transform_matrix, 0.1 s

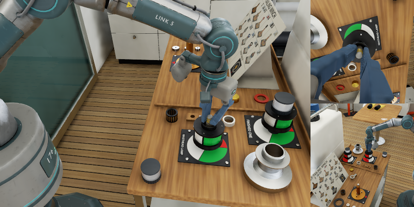R 690 -128 129, -3 2 -100, -62 79 3, 14. Camera 473 -624 634, 10 76 -64, 98 -19 -7
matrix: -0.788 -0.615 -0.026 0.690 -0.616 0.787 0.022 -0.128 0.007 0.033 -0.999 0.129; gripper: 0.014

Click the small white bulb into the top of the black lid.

matrix: -0.787 -0.616 -0.028 0.688 -0.616 0.787 0.024 -0.127 0.007 0.036 -0.999 0.117; gripper: 0.006
